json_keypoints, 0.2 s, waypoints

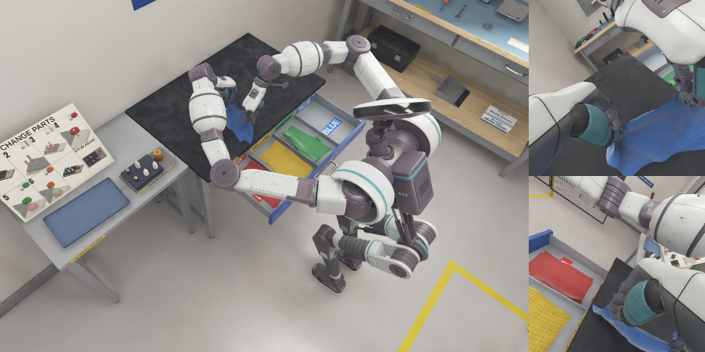R 697 101 941, 0 0 -100, -1 100 0, 0, tips 19 51 153, 30 61 154, 5 61 154. L 859 101 941, 0 -2 -100, -1 100 -2, 0, tips 25 -57 152, 30 -75 152, 6 -61 155. Base. Camera -5 928 2158, 31 -44 -84, -75 -66 7
{"right": {"points": [696.1, 100.1, 1061.3, 696.7, 90.7, 941.2, 696.6, 110.7, 941.3], "thumb": [18.9, 51.4, 153.2], "index": [29.5, 60.8, 154.3], "middle": [5.2, 61.1, 154.2]}, "left": {"points": [859.9, 102.7, 1061.4, 859.4, 110.8, 941.2, 859.5, 90.9, 941.5], "thumb": [24.8, -56.7, 152.2], "index": [30.3, -75.1, 152.4], "middle": [6.2, -60.6, 154.6]}, "base": [0.0, 0.0, 0.000]}

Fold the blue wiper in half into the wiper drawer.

{"right": {"points": [692.5, 93.8, 1076.2, 692.8, 84.3, 956.1, 692.6, 104.3, 956.2], "thumb": [24.7, 82.0, 139.9], "index": [27.9, 41.0, 145.3], "middle": [6.6, 51.6, 149.0]}, "left": {"points": [855.7, 96.6, 1076.6, 855.2, 104.8, 956.4, 855.4, 84.8, 956.8], "thumb": [24.6, -82.4, 139.8], "index": [29.6, -63.6, 148.5], "middle": [6.7, -50.8, 149.7]}}
